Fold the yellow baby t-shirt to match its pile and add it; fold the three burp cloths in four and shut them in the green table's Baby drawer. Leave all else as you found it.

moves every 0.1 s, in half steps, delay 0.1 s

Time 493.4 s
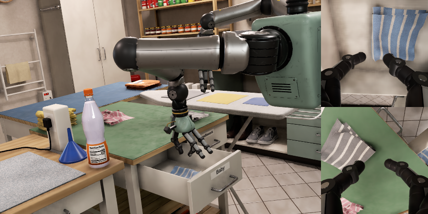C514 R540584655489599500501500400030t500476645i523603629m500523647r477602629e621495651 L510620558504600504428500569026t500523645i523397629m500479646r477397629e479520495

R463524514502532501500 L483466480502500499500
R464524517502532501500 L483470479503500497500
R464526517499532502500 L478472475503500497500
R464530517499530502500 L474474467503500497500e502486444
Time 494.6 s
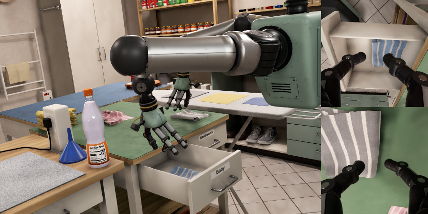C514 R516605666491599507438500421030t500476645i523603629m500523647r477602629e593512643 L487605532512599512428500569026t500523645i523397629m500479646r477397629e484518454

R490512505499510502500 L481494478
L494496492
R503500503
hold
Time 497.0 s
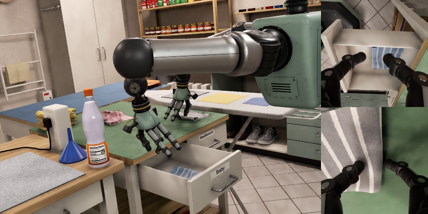C514 R515618668491599508433500425030t500476645i523603629m500523647r477602629e589522641 L483604528512598513428500569026t500523645i523397629m500479646r477397629e487519448

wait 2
R504500499
R502502499
R502504499
R502506499
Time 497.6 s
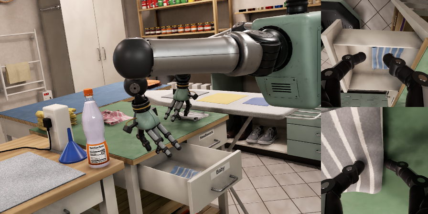C514 R515618668491599508433500425030t500476645i523603629m500523647r477602629e589522641 L483604528512598513428500569026t500523645i523397629m500479646r477397629e487519448

R504506501
R504508501
L502498501
hold
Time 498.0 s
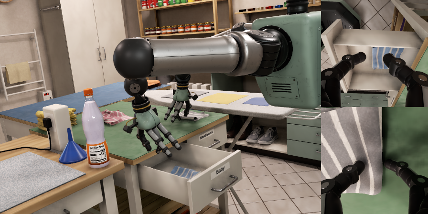C514 R515619668491599508433501425030t500476644i523603629m500523647r477602629e588522641 L483604527512598513428500569026t500523645i523397629m500479646r477397629e487519448

Rt500499501
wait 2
Rt500502501m500496500
R502506499t500504501m500495500
Rt500504500m500495500
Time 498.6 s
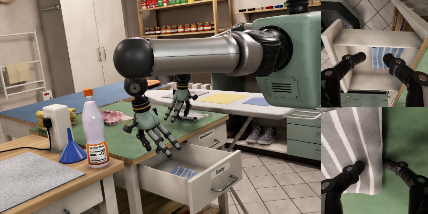C514 R515619668492599509433501425028t500477645i523603629m500522647r477602629e588523641 L483604527512598513428500569026t500523645i523397629m500479646r477397629e487519448

R502506499t500505500m500494500
Rt500505500m500494500
Rt500505500m500494500
R504504499498500501500t500501500m500494499
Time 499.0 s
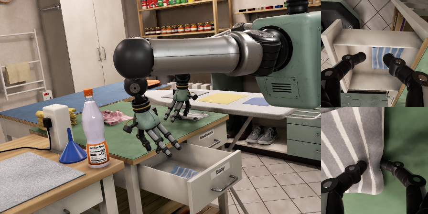C514 R514618668492599509433501425019t500480645i523603629m500516647r477602629e588522641 L483604527512598513428500569026t500523645i523397629m500479646r477397629e487519448

R504506499t500499500m500493499
Rt500499500m500493500
Rm500494500
Rm500494500
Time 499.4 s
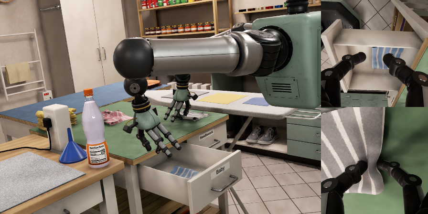C514 R514619668491599508433500425013t500480645i523603629m500510647r477602629e588522641 L483604527512598513428500569026t500523645i523397629m500479646r477397629e487519448

Rm500493499
Rm500493499
Rm500493499
Rt500502499m500496498
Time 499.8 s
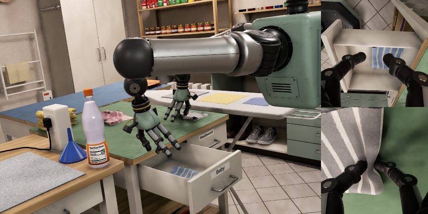C514 R514618668491599508433500425007t500479645i523603629m500504647r477602629e588522641 L483604527512598513428500569026t500523645i523397629m500479646r477397629e487519448

Rt500508498i500497503m500490495r500497503
Rt500512496i500494505m500484491r500494505
Rt500513495i500494505m500483490
Rt500512496i500494505r500494505
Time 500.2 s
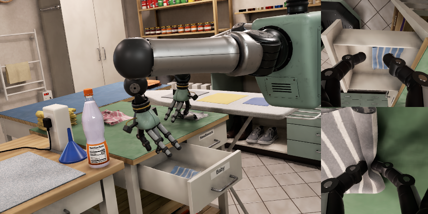C514 R515619669491599508433500425001t500482644i523598633m500501645r477598633e588523641 L483604528512598513428500569026t500523645i523397629m500479646r477397629e487519448

Ri500494505m500484491r500494505
Ri500494505r500493505
Ri500493505r500493505
hold
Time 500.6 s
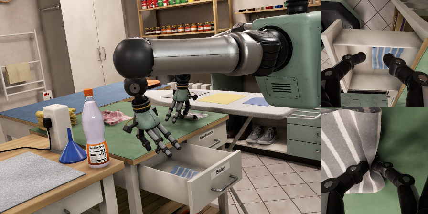C514 R515619669491599508433500425000t500483644i523593637m500501645r477592638e588523641 L483604527512598513428500569026t500523645i523397629m500479646r477397629e487519448

Rr500495503
Ri500498501
Ri500498501
R503502497i500497502r500497502
R500492492498498501500i500496502r500497502
R495484488
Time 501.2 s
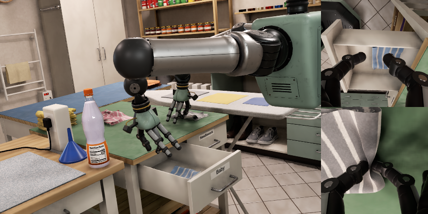C514 R514619668491599508433500425000t500483644i523587641m500501645r477586642e588522641 L483604527512598513428500569026t500523645i523397629m500479646r477397629e487519448

R489484482498500501500i500498501r500500499
R484490477i500498501r500501499
R479496471499500502500i500497501r500500499
R476498468499500504500r500497501
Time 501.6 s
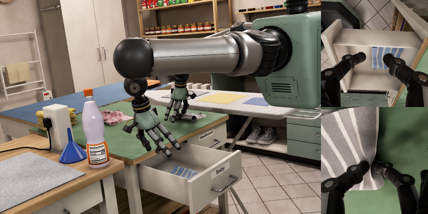C514 R511616664491599506434499425000t500484644i523584643m500501645r477584643e586522639 L483604527512598513428500569026t500523645i523397629m500479646r477397629e487519448

R474498467r500496502
R472500467499500502500i500497501r500495502
R469500462499500502500
R471498464499500504500i500497501
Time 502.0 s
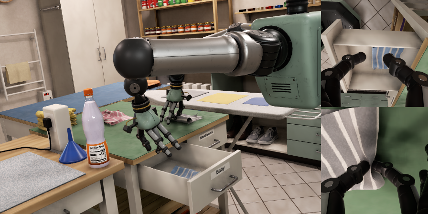C514 R504616657489599506434497425000t500484644i523580644m500501645r477579644e581523634 L483604528512598513428500569026t500523645i523397629m500479646r477397629e487519448

R473498465
R474498467499500504500
R474498467496500505500
R473498469496500505500
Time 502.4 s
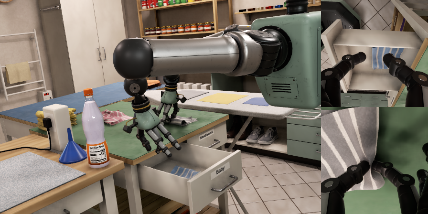C514 R498616650487599505434495425000t500484644i523578645m500501645r477578645e578524631 L483604527512598513428500569026t500523645i523397629m500479646r477397629e487519448

R473498469496498505500
R473498469496498505500
R475500470496500505500
R476500468496500505500
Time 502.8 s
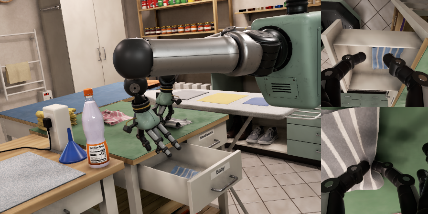C514 R490616642483599502435490425000t500484644i523577645m500501645r477578645e574526626 L483604527512598513428500569026t500523645i523397629m500479646r477397629e487519448

R474498467496500505500
R474496467496500505500
R475498466496498505500
R476498468496496505500
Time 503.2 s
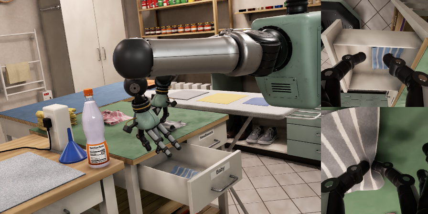C514 R485616636480598499435486425000t500484644i523577645m500501645r477578645e571527622 L483604528512598513428500569026t500523645i523397629m500479646r477397629e487519448

R478498469496496505500
R478498467496498505500
R476500466494498505500
R477498464496496505500e478512460
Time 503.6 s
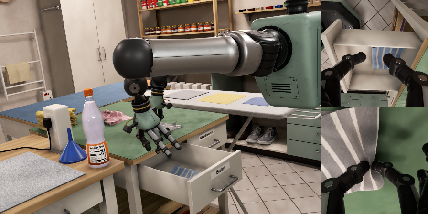C514 R478616629477597496437482424000t500484644i523577645m500501645r477578645e567529616 L483604527512598513428500569026t500523645i523397629m500479646r477397629e487519448

R479498465498492506500e481508465
R481498465499490504500e482508461
R482498461501486504500 Le499498504
R484498460501484504500
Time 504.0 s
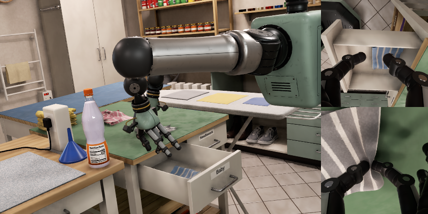C514 R472617620474596492443478421000t500484644i523577645m500501645r477578645e563530607 L483605527512598513428500569026t500523645i523397629m500479646r477397629e487519448

R488496461501484504500
R491498460503482505500
R494498463503480503500
R498498462503478503500
